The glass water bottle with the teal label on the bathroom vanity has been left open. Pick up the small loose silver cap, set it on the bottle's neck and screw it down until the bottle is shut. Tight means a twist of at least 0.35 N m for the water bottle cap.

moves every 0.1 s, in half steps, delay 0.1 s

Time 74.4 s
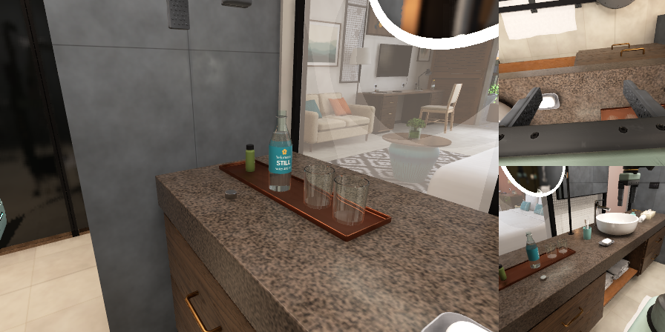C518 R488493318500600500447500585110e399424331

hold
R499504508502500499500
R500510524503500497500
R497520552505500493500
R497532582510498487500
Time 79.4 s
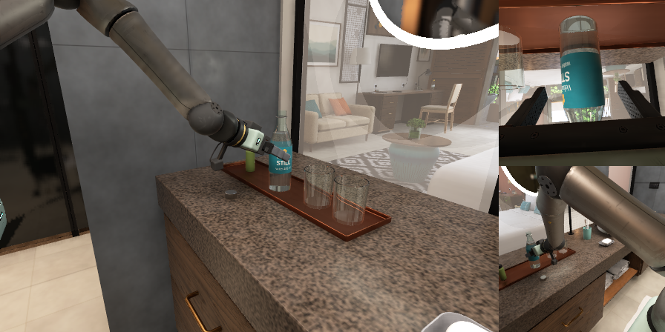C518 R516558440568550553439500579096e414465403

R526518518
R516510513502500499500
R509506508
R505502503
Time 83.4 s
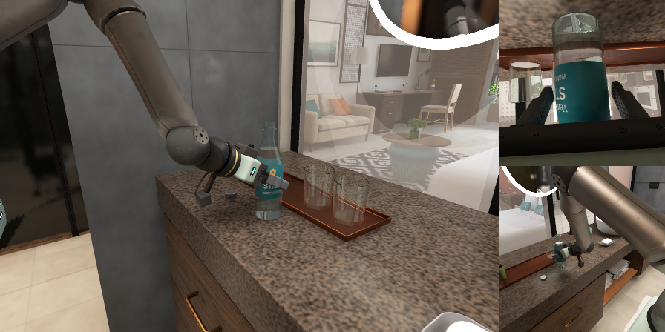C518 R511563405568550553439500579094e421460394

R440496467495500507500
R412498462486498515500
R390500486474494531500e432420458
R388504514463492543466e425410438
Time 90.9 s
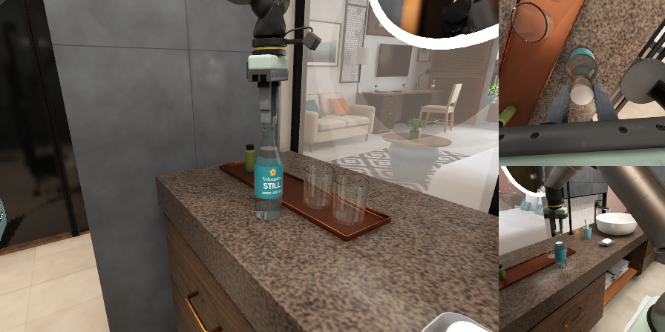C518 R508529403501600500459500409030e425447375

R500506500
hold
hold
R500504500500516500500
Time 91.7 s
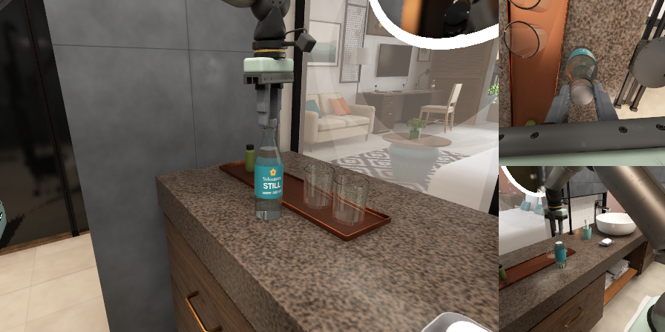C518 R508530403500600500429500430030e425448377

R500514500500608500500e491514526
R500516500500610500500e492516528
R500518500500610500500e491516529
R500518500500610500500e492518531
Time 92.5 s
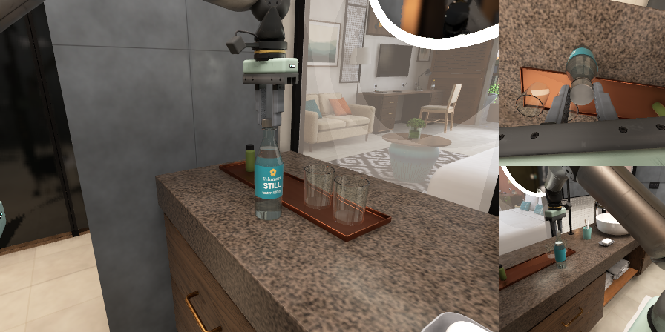C518 R508531403501600501435500576030e421454389

R500526500500612500500e495528531
R500528500500612503500e495528531
R500530500500610503500e498530531
R498532501500610503500e496532530
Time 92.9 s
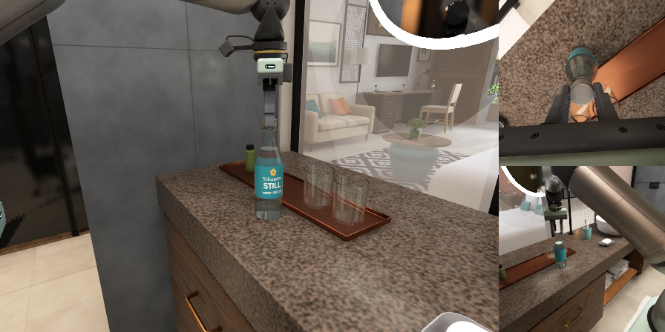C518 R508531403501600500524499597030e419460396

R498532501500610503500e496534530
R500534500500610503500e497534527
R500536500501610502500e499536527
R500538500501610502500e499538527
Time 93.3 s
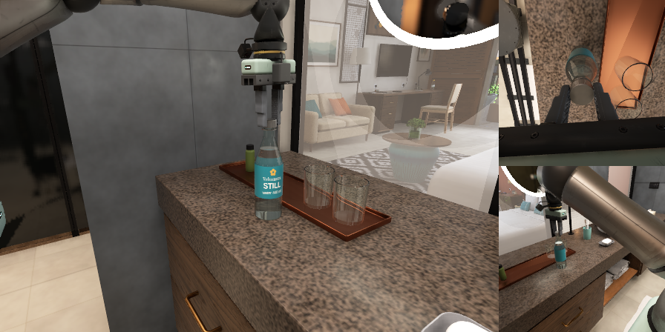C518 R508531403501600501588499547030e418465401

R500540500500610503500e499538527
R500540500500612503500e501538526
R500542500500608503500e500538524
R500540500500590503500e500534521
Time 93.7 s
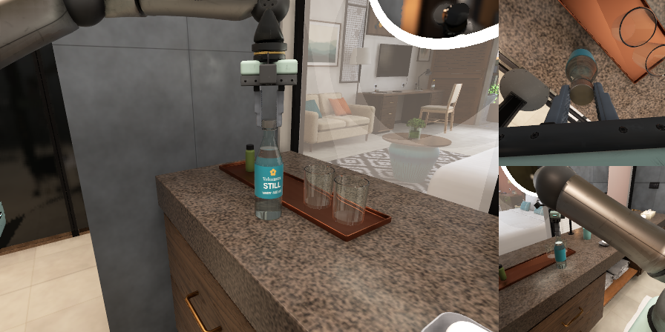C518 R508531403501600501595499468031e418470404

R500540503500568503500e500530518
R500538503498538501500
hold
hold
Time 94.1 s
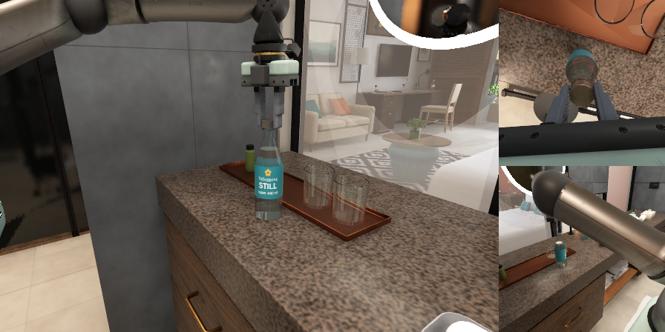C518 R508532403502600501581499441030e418472406

R500520503
R500504500500500500512
R500502500
R500500500
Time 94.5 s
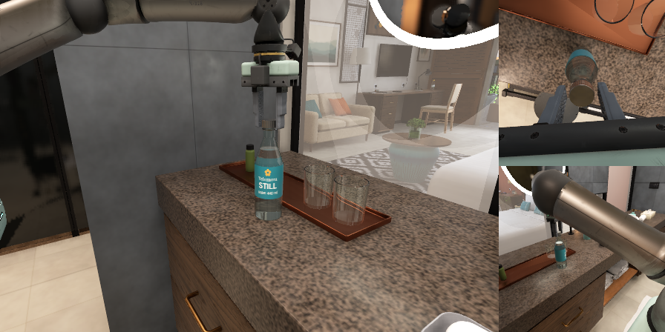C518 R508532403501600501581499441042e417472406

hold
R500498500500496500500
R500498500498474501500
R500498500498448501500
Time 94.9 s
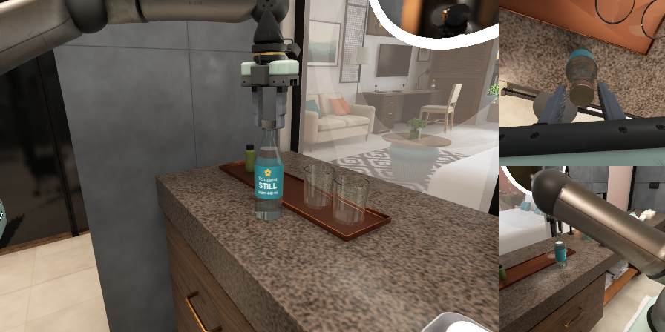C518 R508531403501600500583499444042e417472406

R500496500498426501500e504486489
R498496501498414501500
R500498500500426500500
R499498498500448500460
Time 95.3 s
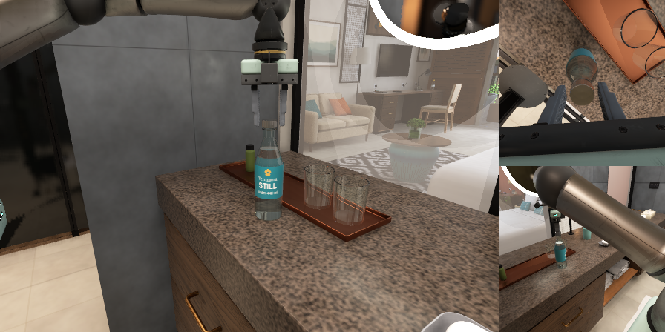C518 R508531403501600500600499503042e418467402

R500498500500472500460
R500500500500492500460
R500502500500500500490
R500502500500500500490
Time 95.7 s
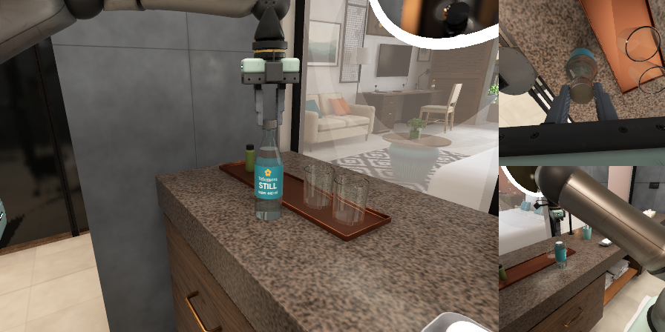C518 R508530403501600500599499515030e418466401

R500502500500500500490
hold
hold
hold
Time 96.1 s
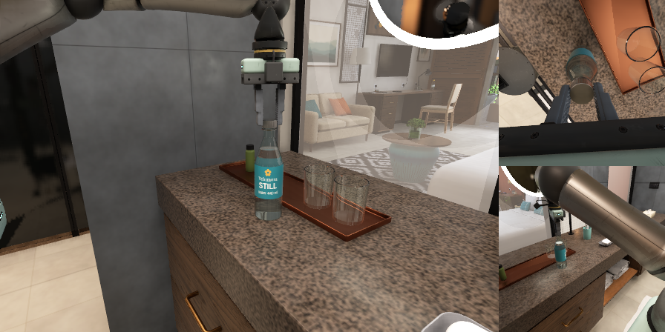C518 R508530403501600500599499515030e418466401

hold
R500508500
R500514500
R500522500e502514509
R500528500
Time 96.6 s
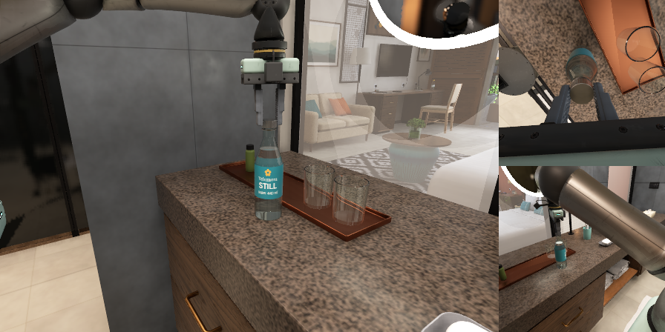C518 R508530403501600500599499515030e418466401

R500534500498504501500
R500540500500512503500
R500542500500530503500
R500540500500548503500
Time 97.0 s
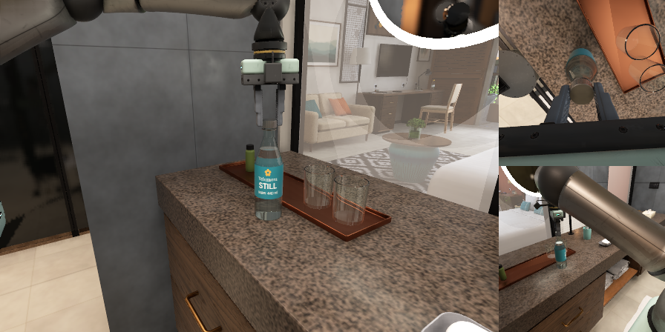C518 R508531403501600501600499505031e418468402

R501536502498556501500
R498534501500560500500
R500534503500560500500e498528520
R500532503500556503500e500530518
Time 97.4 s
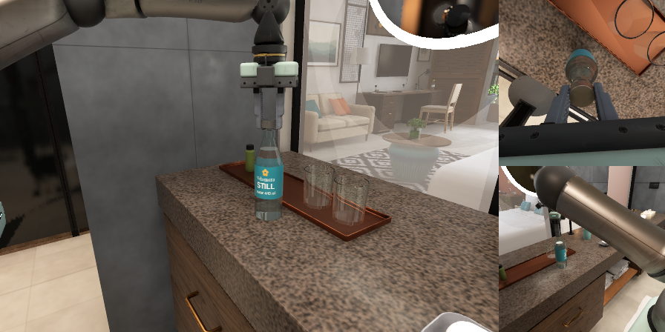C518 R508532402501600501595499468031e418469404

R500530503500546503500
R501530502498534501500
R501530502498520501500
hold
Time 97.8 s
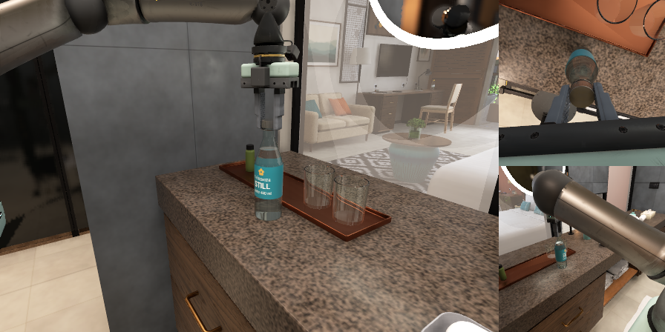C518 R508532402501600500582499442030e418472406

hold
R501516502500500500500
R500504500500500500515
R500500500500500500500
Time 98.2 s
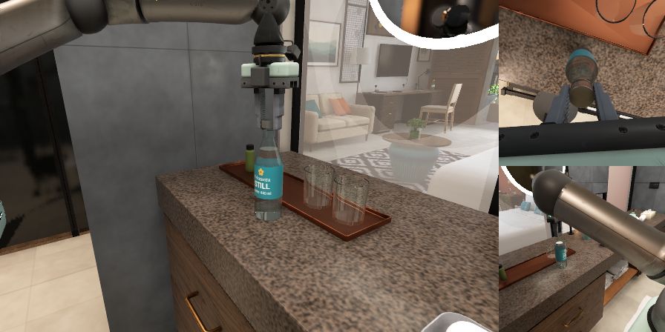C518 R508532402501600500582500442036e417472406

hold
hold
R500500500502500499500
R500500500506500495500
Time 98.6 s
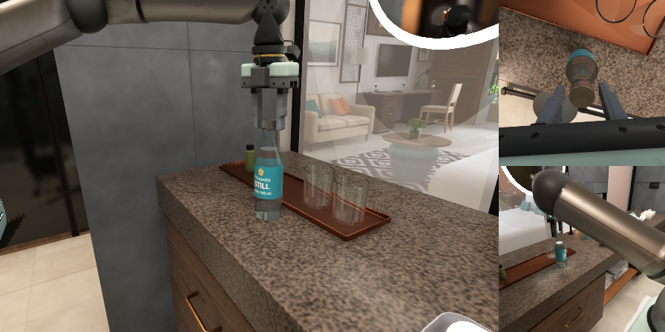C518 R508532402501600501582500442045e417472405

R500498500513500491500
R501498502519500489500
R501498502522500486500e478474495
R501498502518500487500
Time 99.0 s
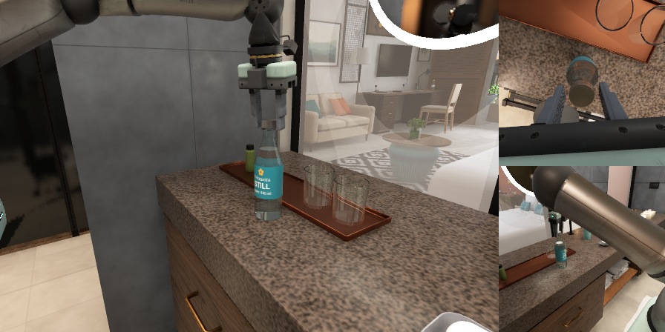C518 R508532403508599512582500442045e414468405

R501498502512500490500
hold
hold
hold
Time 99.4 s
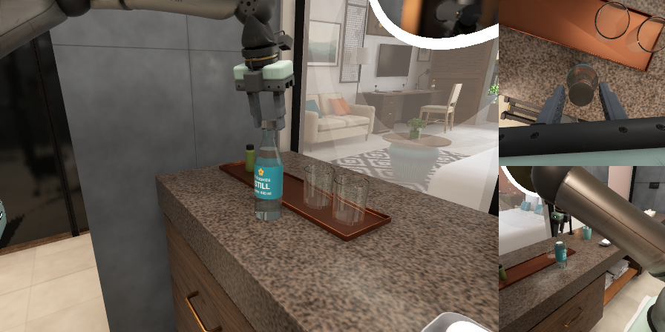C518 R509532403514597519582500442045e411464404

R500500500500500500460
R500500500500500500460
R500500500500500500460
hold
hold
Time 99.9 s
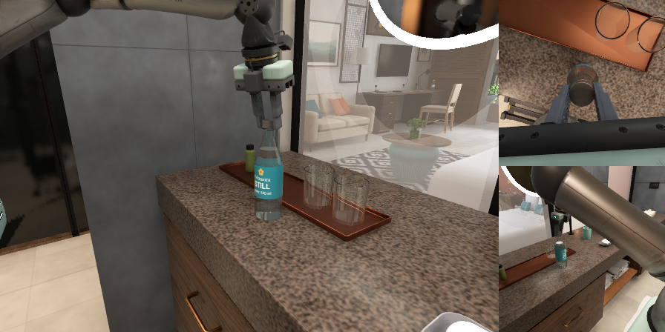C518 R509532403514597519582500442030e411464404

hold
R500490500
R500476503
R502452511
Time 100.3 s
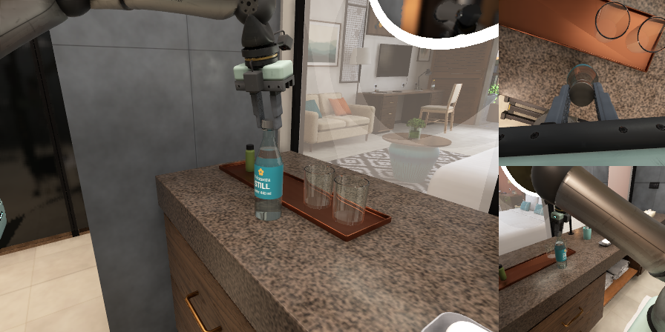C518 R509531403514597519582500442030e411464404

R507440526
R517450559e511510501
R526474591
R527490606
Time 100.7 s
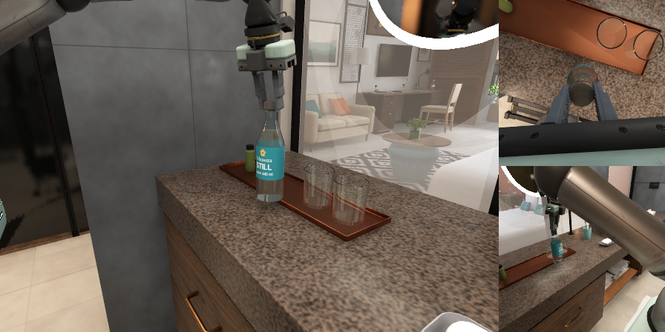C518 R511521413514597519582500442030e414466404

R526492604
R525494594
R522500584
R517516562
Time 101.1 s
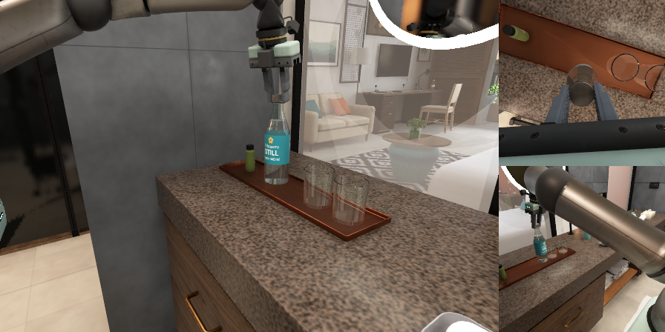C518 R517521435514597519582500442030e422474404

R511530541
R506536519e505528512
R502532506e495520512
R500522500502500499500
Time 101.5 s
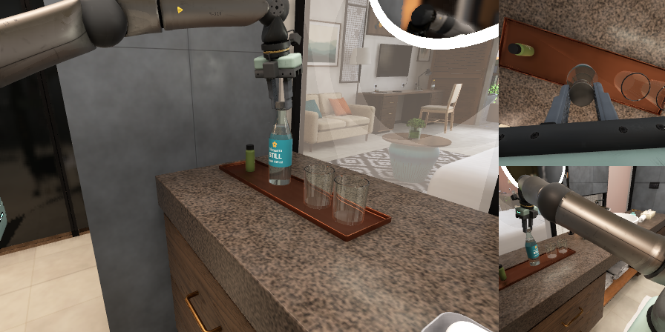C518 R519527442514597519582500442030e425479405

R500512497
hold
R499500498
hold
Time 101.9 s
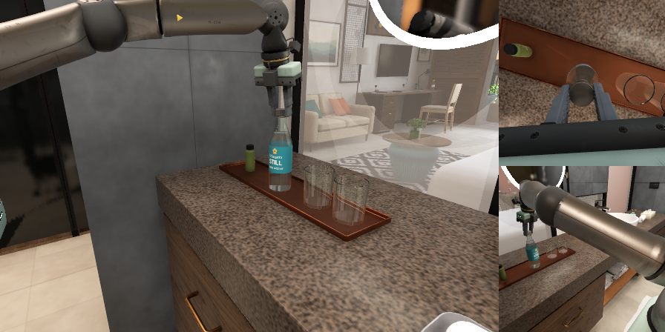C518 R519531443514597520582500442030e424480406

hold
R500502500500500500534
R500500500
R497488497
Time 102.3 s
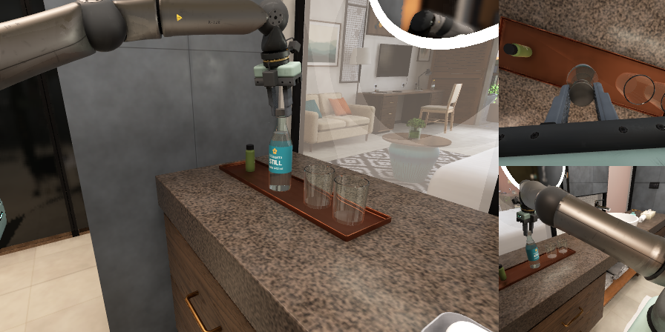C518 R519531443515597520582500442051e424480406

R495472494
R494448490
R491428487
R488414484
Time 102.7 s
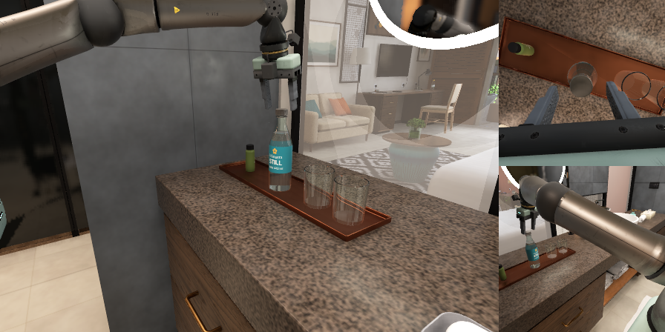C518 R518522441515597520582500442064e423475404

R488410484
R490422485e506476482
R491438487
R495458494
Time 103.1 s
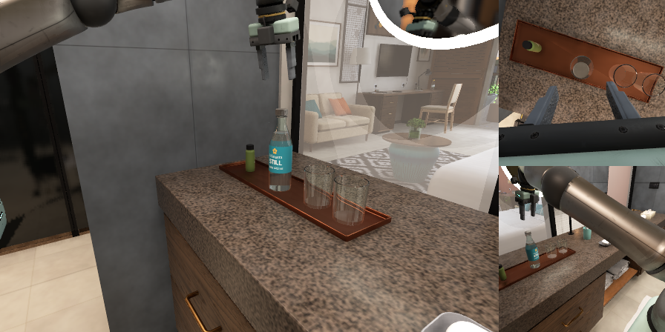C518 R516506438515597520582500442064e423469400

R496474495
R499490498
hold
hold
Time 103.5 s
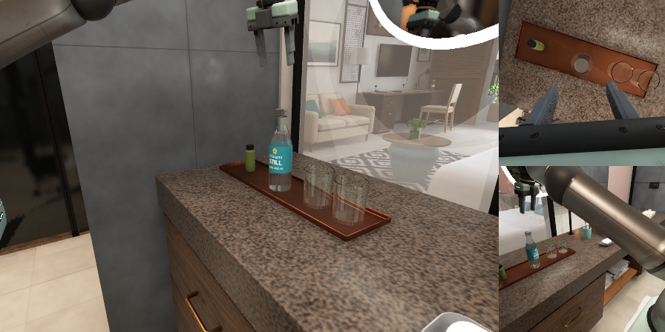C518 R515499437515597520582500442064e423467398

hold
hold
hold
hold
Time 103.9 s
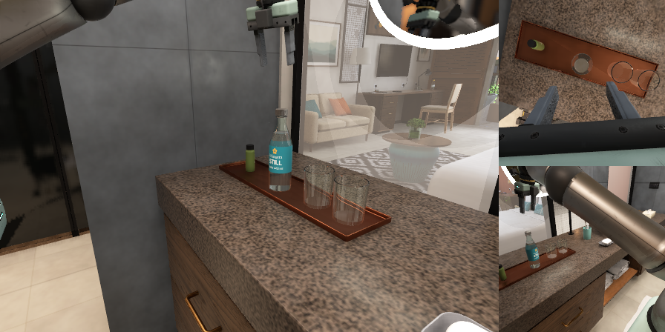C518 R515499437515597520582500442064e424467398

hold
hold
hold
hold
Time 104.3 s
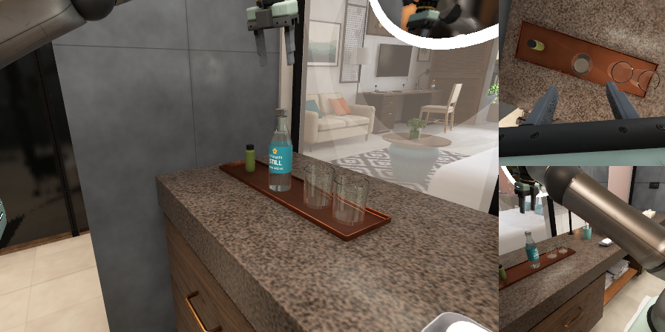C518 R515499437515597520582500442064e424467398

done
